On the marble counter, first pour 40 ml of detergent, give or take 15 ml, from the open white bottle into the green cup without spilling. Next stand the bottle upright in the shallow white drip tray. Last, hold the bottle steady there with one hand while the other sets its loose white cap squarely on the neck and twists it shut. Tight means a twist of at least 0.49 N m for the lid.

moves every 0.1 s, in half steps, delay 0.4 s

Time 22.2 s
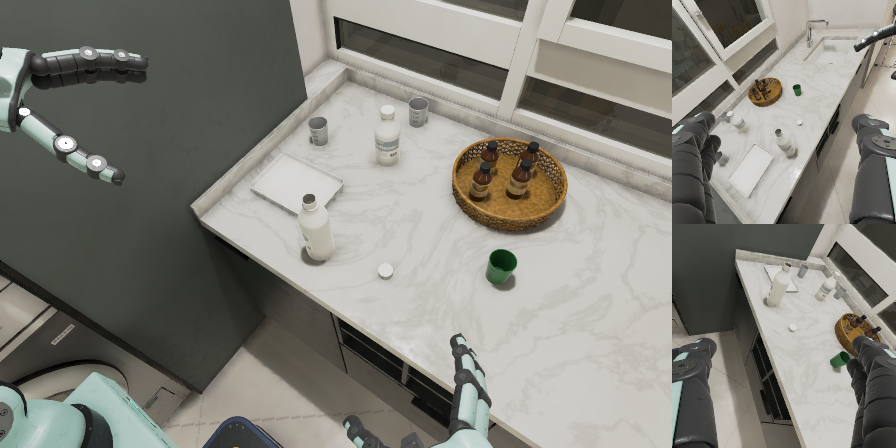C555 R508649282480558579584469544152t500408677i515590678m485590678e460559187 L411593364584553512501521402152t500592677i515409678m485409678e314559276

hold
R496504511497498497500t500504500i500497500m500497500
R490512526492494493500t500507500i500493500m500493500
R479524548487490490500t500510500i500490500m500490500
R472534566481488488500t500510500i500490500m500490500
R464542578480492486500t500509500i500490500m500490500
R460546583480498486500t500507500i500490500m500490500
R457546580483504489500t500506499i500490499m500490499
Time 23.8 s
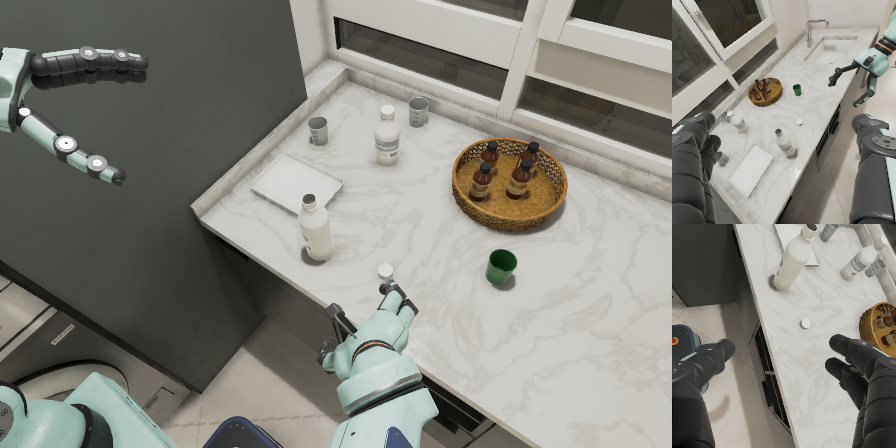C555 R491670316491578562581470550107t500433677i515562678m485562678e476562204 L411594364584553512501521402152t500592677i515409678m485409678e314559276

R471534546507522503500t500510500i500494500m500494500
R465544561512528507500t500516500i500488500m500488500
R460550568518530509500t500501500i500499500m500499500e521530592
R463552567522528511500t500496500i500505500m500505500e531542596
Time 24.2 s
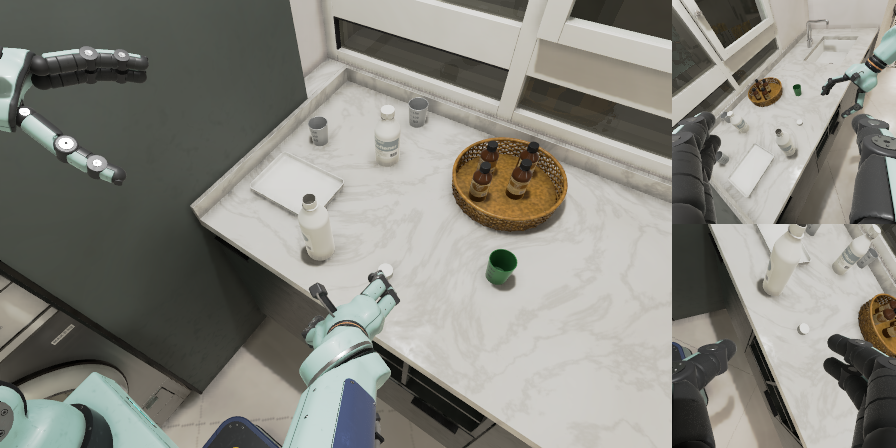C555 R486676327498577564587470538105t500433677i515561678m485561678e479563215 L411594364584553512501521402152t500592677i515409678m485409678e314559276

R464548563525524512500e540554595
R466546564529520514500e547568594
R469546563530516516500
R469546561532512517500
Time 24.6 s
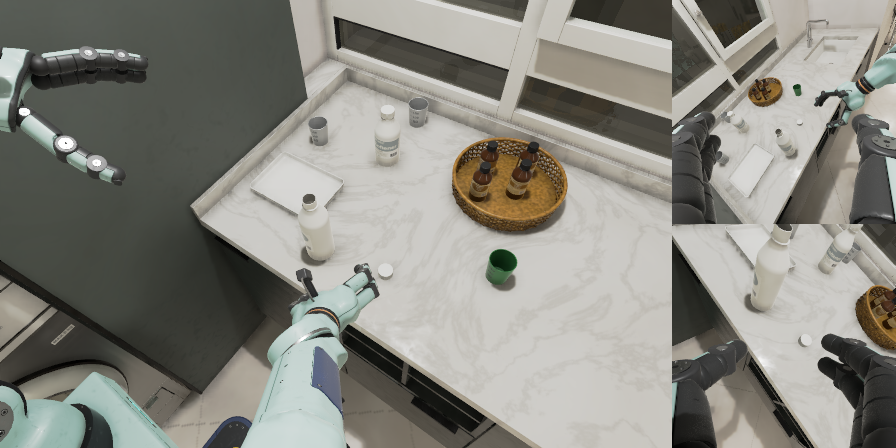C555 R479686340507570571594472518089t500443677i515555678m485555678e480567232 L411594364584553512501521402152t500592677i515409678m485409678e314559276

R472544560534508518500
R474544559536504519500
R478540556535498516500
R483536549531494514500
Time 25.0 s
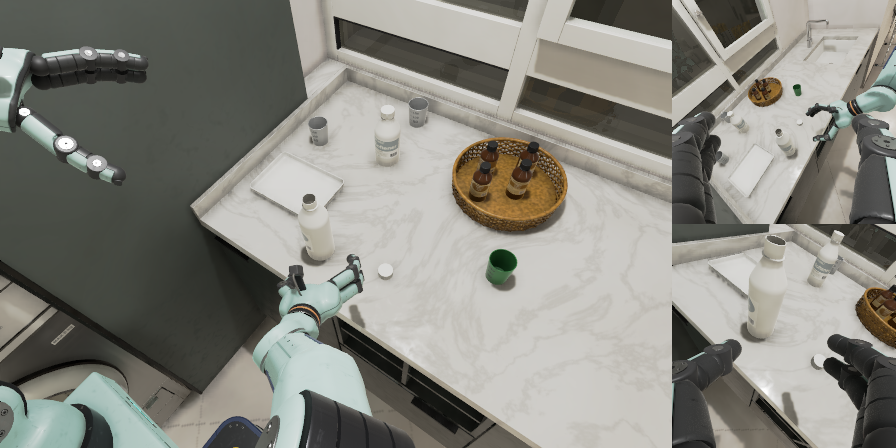C555 R472695354511557582598481500100t500438677i515560678m485560678e489580252 L411594364584553512501521402152t500592677i515409678m485409678e314559276

R487528538525494512500
R491520527520494510500
R496512516513496505500
hold
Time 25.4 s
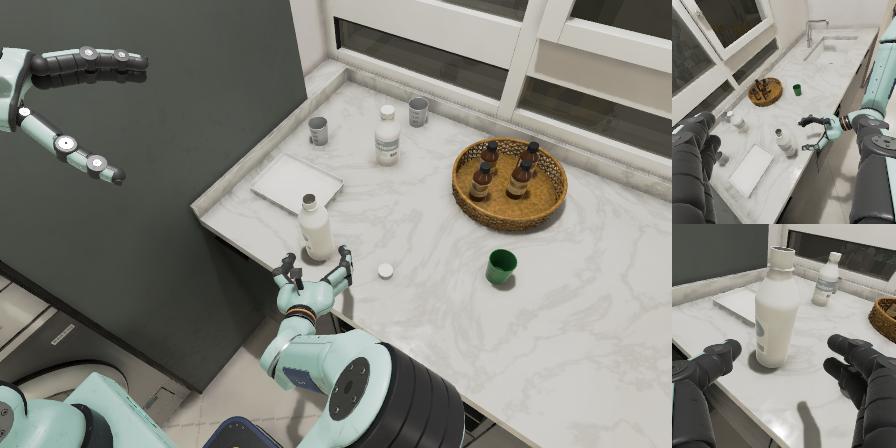C555 R466703367507537593600494495100t500438677i515560678m485560678e500603267 L411594364584553512501521402152t500592677i515409678m485409678e314559276

hold
hold
hold
R502504518t500504500i500498500m500498500
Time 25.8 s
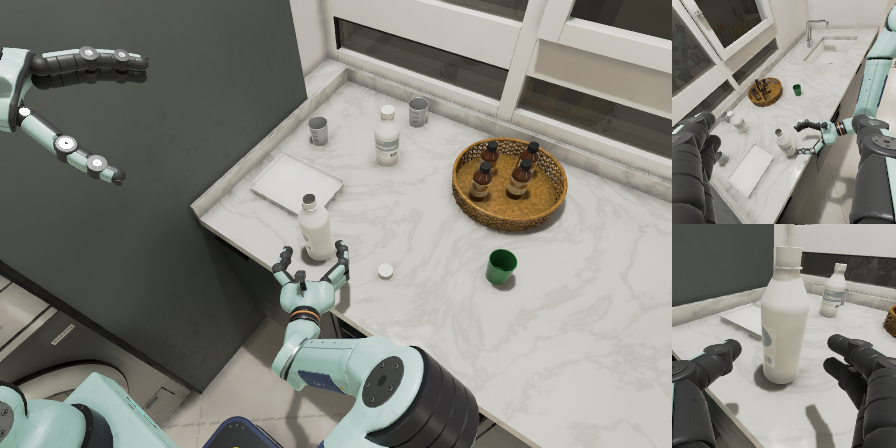C555 R464707372502526596600500498100t500438677i515560678m485560678e507619271 L411594364584553512501521402152t500592677i515409678m485409678e314559276

R501508535t500507500i500495500m500495500
R500512549t500506500
R500514554t500503500i500495500m500495500
R501514552i500495500m500495500
R500512543i500495500m500495500
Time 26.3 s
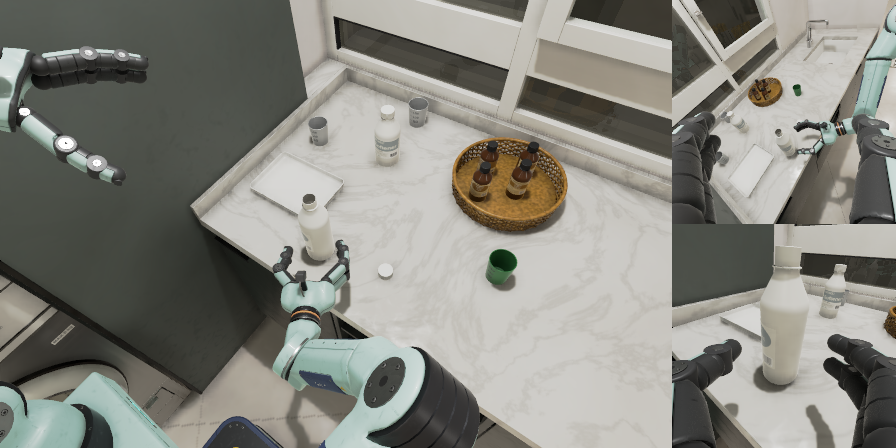C555 R464707373502526597600500498099t500439677i515560678m485560678e507620272 L411593364584553512501521402152t500592677i515409678m485409678e314559276

R500508532t500502500i500495500m500495500
R499506523t500504500i500495500m500495500
Rt500504500i500495500m500495500
R501500503t500504500i500495500m500495500
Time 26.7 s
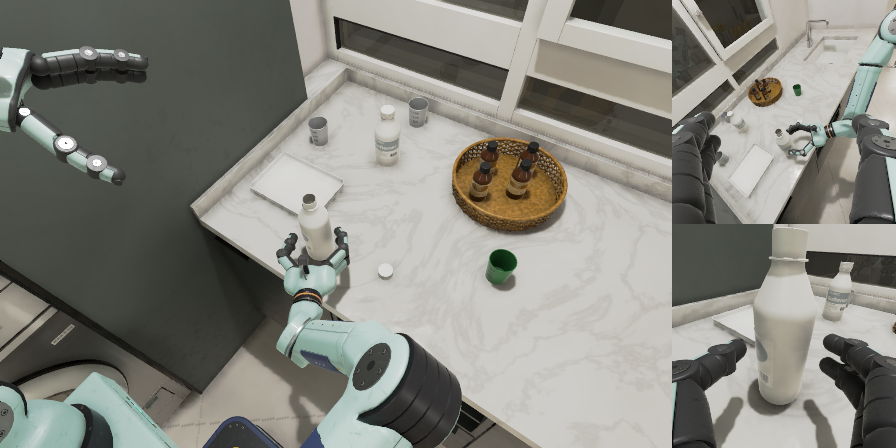C555 R464710384502526597600500498088t500444677i515554678m485554678e504624277 L411594364584553512501521402152t500592677i515409678m485409678e314559276

Rt500505500i500495500m500495500
Rt500505500i500495500m500495500
Rt500505500i500495500m500495500
Rt500499500i500499500m500495500
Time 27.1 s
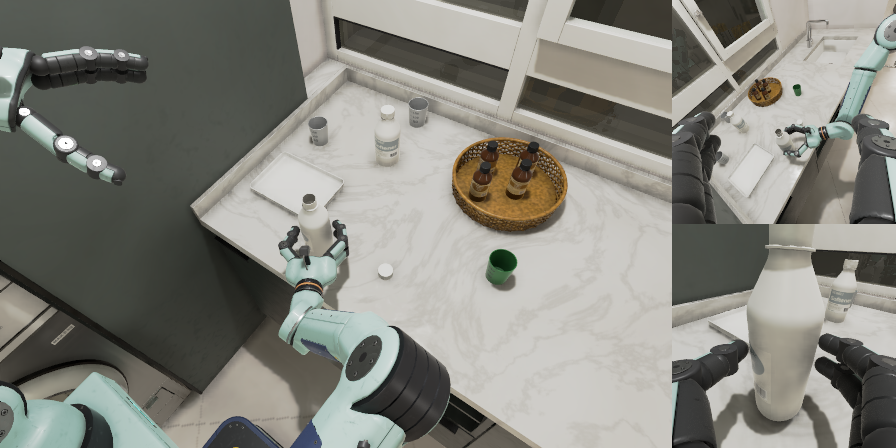C555 R464711389502526597600500498079t500447677i515549678m485549678e502626279 L411594364584553512501521402152t500592677i515409678m485409678e314559276

Rt500501500m500499500
Rt500509499i500493499m500494499
R500496500t500519497i500487498m500488498 L503502499t500498500i500502500m500502500
R503480499t500525495i500482497m500483497e495478496 L519508497499502502500t500495500i500505500m500505500
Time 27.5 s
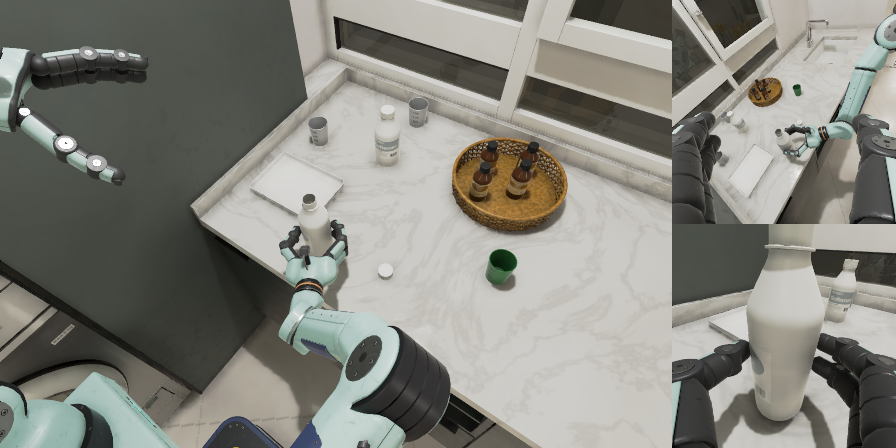C555 R464711389502526597600500498070t500450677i515544678m485543678e502626279 L411594364584553512501521402152t500592677i515409678m485409678e314559276

R510458497i500482497m500483497e494458487 L541518495499504504500t500492500i500508500m500508500
R525436497499500497500t500524495i500480496m500481496 L561530492498506506500t500490500i500510500m500510500
R542426491499502493500 L576540492498508506500t500489500i500511500m500511500
R568434486498504488500 L585544491498508506500t500491500i500511500m500511500
R590454480498506484500 L590548491497506507500t500493500i500511500m500511500
R603470479498508482500 L592550491498504510500t500495500i500510500m500510500
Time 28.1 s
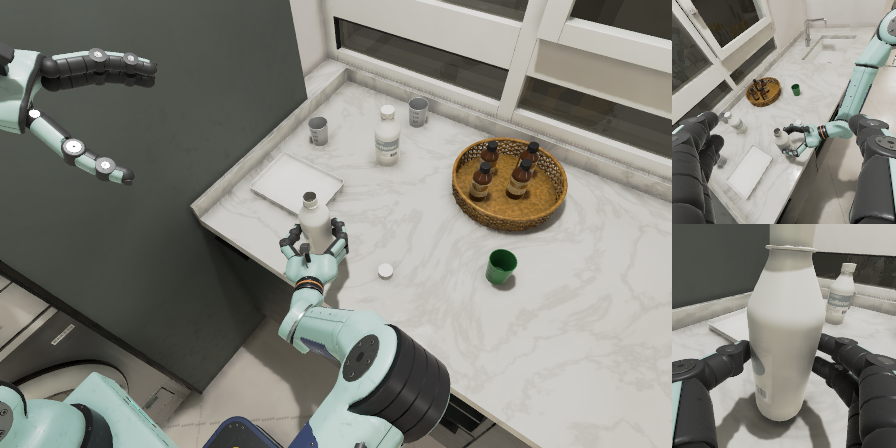C555 R465707389502526597600500498067t500454676i515543678m485542678e501621278 L415595363583554510499520402150t500587677i515415678m485415678e315558278

R608478476497508481500 L592550491498502510500t500495500i500511500m500511500
R608478478497508481500 L589552492497500507500t500493500i500504500m500504500
R606478478497508481500 L588552494497500507500t500492500i500504500m500504500
R604482477497508481500e506478470 L588554496496498509500i500499500m500499500
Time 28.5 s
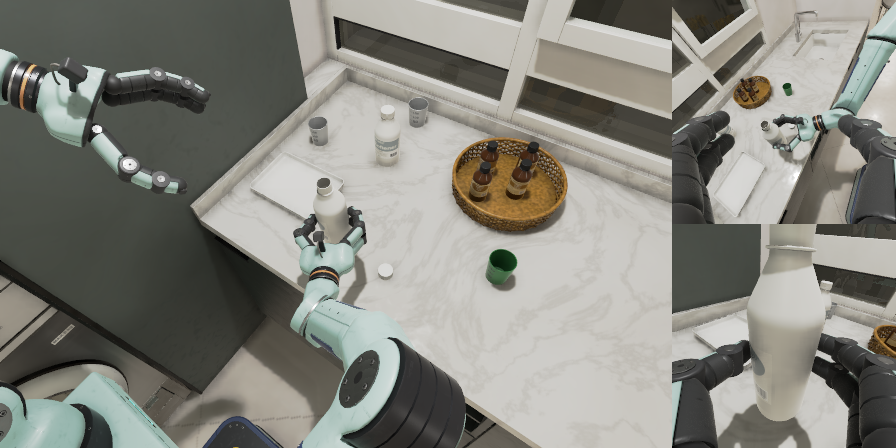C555 R479694386506527596600492496066t500454676i515543678m485542678e502608269 L433605361581559504492517402124t500575677i515428678m485428678e319558291

R607482476497510480500e504482474 L590556497496498509500t500499500i500506500m500506500
R607480476497510480500e506486474 L587558498497496507500t500503500i500501500m500501500
R606480478497508481500e509490473 L587558498497494507500t500499500i500502500m500502500
R606478478497508481500e510492476 L585558497496492509500i500501500m500501500
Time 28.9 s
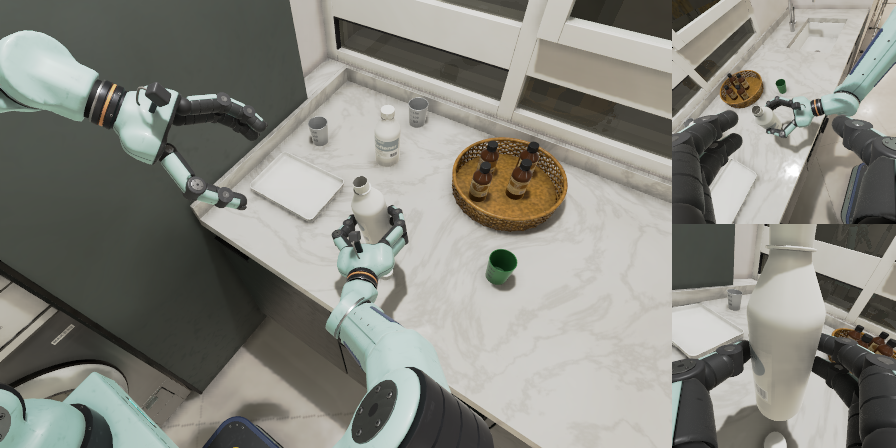C555 R502690381515528595597478491066t500454676i515543678m485542678e505602260 L452616360576565501490514402108t500567677i515437678m485437678e327560308

R607480476497508481500e510496480 L584560499496490509500t500488500i500508500m500508500
R604480477497508480500 L585562502497490507500t500499500i500500499m500500499
R607482476497510480500 L584562501498490506500t500499500i500498500m500498500
R607484476497510480500 L583562503498488506500t500503499
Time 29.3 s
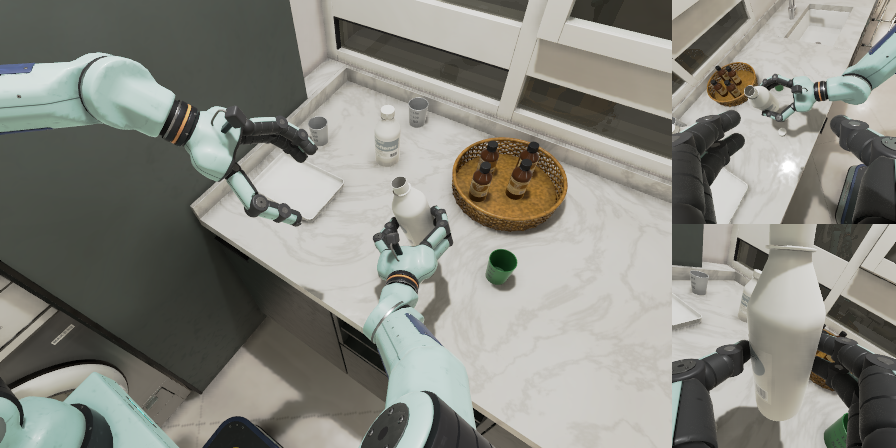C555 R525686376525527593592465485066t500454676i515543678m485542678e507599254 L470629359572570500491510401105t500567677i515439678m485439678e341565323

R607488476496508479500 L581562502498486506500
R607496476496508479500 L581564502498486506500
R605506473494508476500 L583564503499486504500
R601524473493506474500 L583566503499484504500
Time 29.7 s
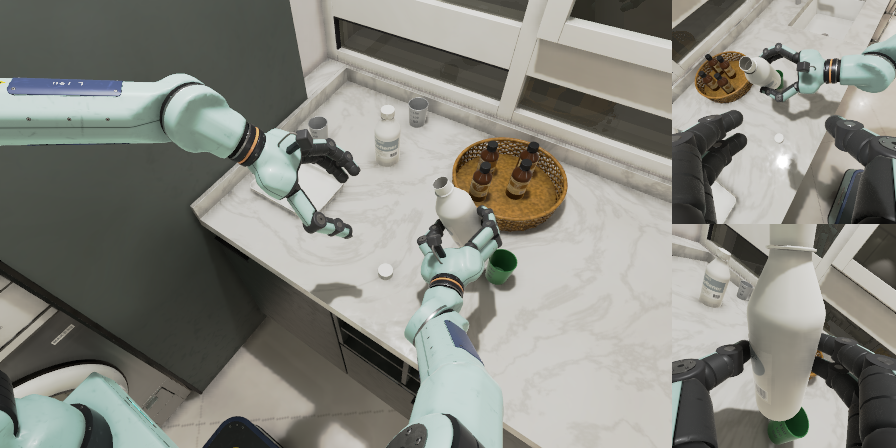C555 R548682371534525590585451481066t500453676i515543678m485542678e509599250 L488642359567574502496506400097t500561677i515442678m485442678e360570330

R597538474495504470500e525554514 L581564502499484504500
R586558474493504469500 L581564502499484502500
R572574475491504468500 L580564504500484500500
R563582478490502466500 L580564504501482498500
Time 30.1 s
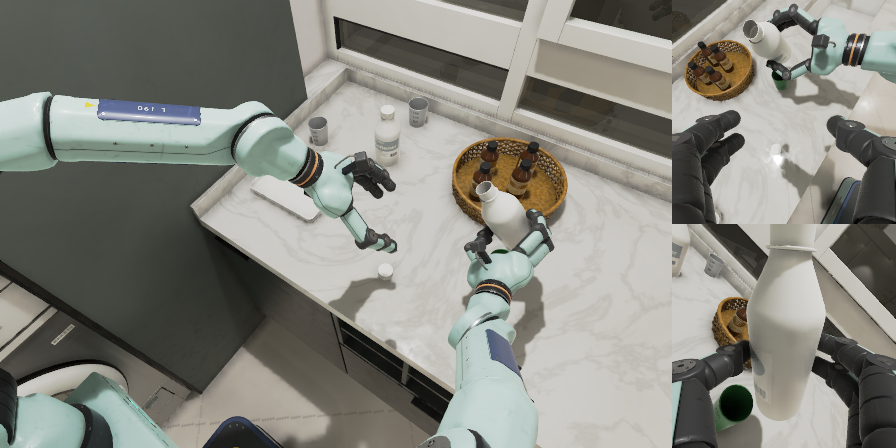C555 R571682366543522587575438479066t500453676i515543678m485542678e513603248 L506656359563577506505504400100t500562676i515440678m485440678e380577330

R556582479491500464500 L582564505501482498500
R544568481489500463500 L583564503500482496500
R533552487489502463500 L581564502500482496500
R521532491491502464500 L573558501502482494500
